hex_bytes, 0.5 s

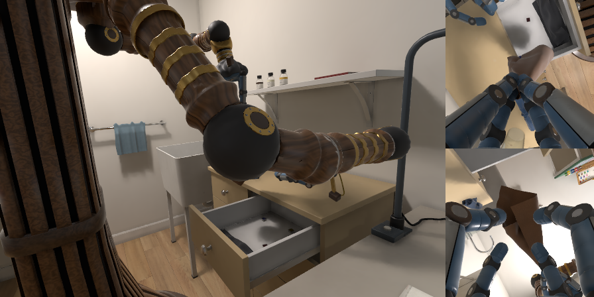R 186 203 701, -69 32 65, -45 -89 -3, 60, tips 0 -40 179, 40 0 179, 0 40 179, -40 0 179. L 59 12 830, 20 97 -14, -68 3 -74, 0, tips 0 7 182, 11 -3 184, 2 -13 184, -12 0 182. Base. Camera 494, -1 18 98, 100 7 0

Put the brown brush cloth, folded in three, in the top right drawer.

7DB7E780A7E783D5A1B178008008008008008008008008008008008007F37F97F874B8EFB34FFF800800800800800800800800800800800800800800800
